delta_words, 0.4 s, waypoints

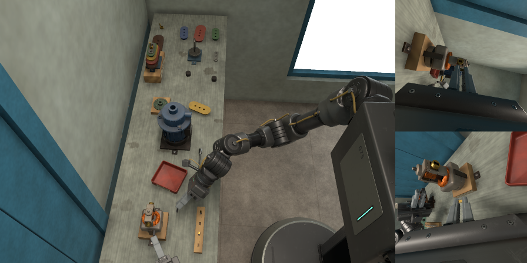R -81 1170 448, -65 61 -46, 3 63 78, 8. L -156 1127 307, -44 0 90, 0 -100 0, 8. Base. Camera 1265, -1 84 55, 100 1 0

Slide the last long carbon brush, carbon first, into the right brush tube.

R left 32 up 21 away 32 tipnear 27 ccw 4 tipleft 1 close 8 L right 0 close 7 B500500500
